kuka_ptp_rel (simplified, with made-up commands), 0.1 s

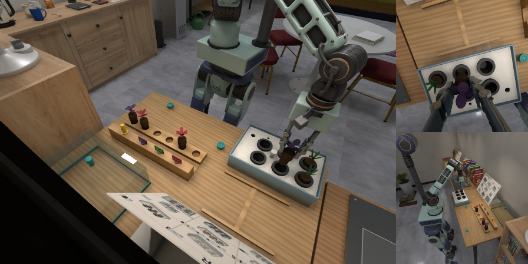R joints -34 52 39 84 -36 58 74, 328 485 174, 0 -1 -100, 15 -99 1, 35. Torso joints 442. Camera 812 505 644, -53 -43 -73, -65 76 3

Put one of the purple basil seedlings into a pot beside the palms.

PTP_REL {A1 -0.16, A2 0.34, A3 -0.26, A4 -0.01, A5 -0.13, A6 -0.35, A7 0.07}
GRIP(26.2)
